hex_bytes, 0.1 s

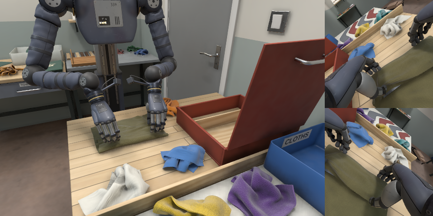R -191 458 658, 12 99 7, 50 1 -87, 60, tips 15 9 124, 21 84 125, 4 85 125, -13 85 122, -27 87 109. L -45 458 719, -13 99 -4, -32 -1 95, 47, tips 15 -19 124, 21 -81 125, 4 -83 125, -13 -82 121, -27 -82 111. Base. Camera 1304, 0 46 89, 100 -1 0

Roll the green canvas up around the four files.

7E87997B67FC7C58015FD8008008008008008008008008008008008008008008007FC8747B78017C77E477080186C80F8007AC8007FC7B680080079180080B79C802800800800
